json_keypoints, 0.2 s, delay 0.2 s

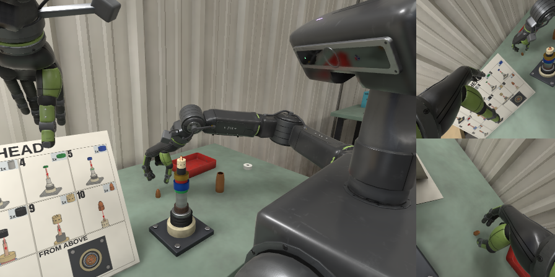R 572 -48 75, 0 0 -100, 93 38 0, 39, tips 15 20 124, 24 74 125, 7 74 125, -10 41 61, -22 41 55. L 411 245 318, 2 0 -100, -94 34 -1, 96, tips 15 12 123, 21 -106 124, 4 -106 125, -13 -107 122, -28 -104 102. Base. Camera -25 335 429, 68 -67 -30, -70 -72 3
{"right": {"points": [571.3, -47.6, 195.1, 544.4, -58.6, 75.0, 599.0, -36.4, 75.2], "thumb": [14.9, 20.0, 124.4], "index": [24.0, 74.0, 125.3], "middle": [6.6, 73.9, 125.3], "ring": [-9.9, 41.2, 61.1], "little": [-22.0, 40.7, 54.7]}, "left": {"points": [409.3, 245.1, 437.8, 356.6, 264.7, 317.0, 465.8, 225.8, 318.6], "thumb": [15.0, 12.0, 123.1], "index": [21.1, -105.7, 124.2], "middle": [4.0, -106.2, 125.3], "ring": [-12.6, -106.9, 121.5], "little": [-28.1, -104.4, 102.2]}, "base": [0.0, 0.0, 0.000]}

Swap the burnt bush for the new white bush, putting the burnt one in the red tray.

{"right": {"points": [515.4, -30.9, 276.4, 488.8, -43.8, 156.5, 542.2, -18.8, 156.4], "thumb": [14.7, 19.7, 124.5], "index": [23.9, 73.5, 125.6], "middle": [6.6, 73.1, 125.3], "ring": [-9.9, 40.9, 64.4], "little": [-20.9, 39.1, 58.6]}, "left": {"points": [409.1, 245.1, 437.8, 356.5, 264.7, 316.9, 465.8, 225.8, 318.7]}, "base": [-0.1, 0.0, 0.000]}
